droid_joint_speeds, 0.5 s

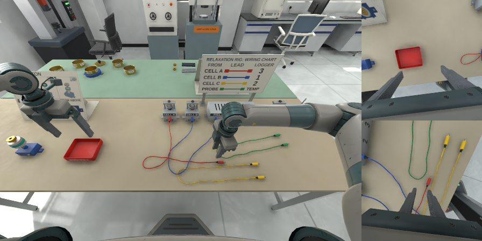R joints 73 43 -92 129 -108 87 -14, 448 -173 902, 1 1 -100, -98 -18 -1, 36. L joints -33 117 17 121 101 -63 40, 463 449 1027, 0 0 -100, 0 -100 0, 128. Torso joints 767. Base. Head 0 49. Camera 133 1 1490, 66 0 -75, 0 -100 0

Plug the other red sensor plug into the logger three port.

[-0.03, 0.09, 0.01, 0.08, -0.02, 0.01, 0.16, 0.72, 0.00, 0.00, 0.00, 0.00, 0.00, 0.00, 0.00, 0.00, 0.000, 0.000, 0.000, 0.000, 0.00, 0.00]
